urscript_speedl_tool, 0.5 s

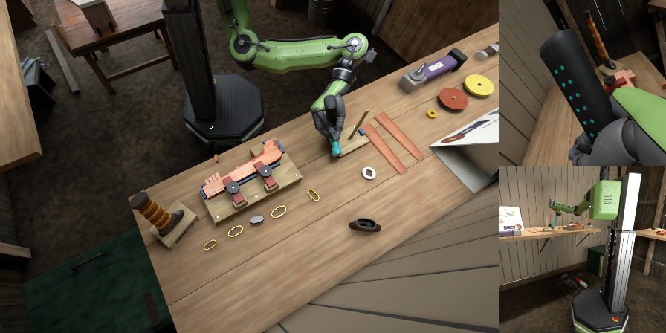R 219 604 377, 29 54 -79, -96 13 -26, 0, tips 15 43 122, 22 49 125, 4 45 125, -12 48 120. Base. Camera 1623, -1 90 43, 100 1 0

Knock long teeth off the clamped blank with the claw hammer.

speedl(in_tool([0.029, 0.021, 0.005, -0.05, 0.06, 0.01]), a=5)
rq_move(255)
set_thumb([-0.001, 0.008, -0.003])
set_index([-0.001, -0.008, -0.005])
set_middle([0.000, -0.003, -0.002])
set_ring([0.000, -0.002, 0.000])
set_base([0.000, 0.000, 0.000])
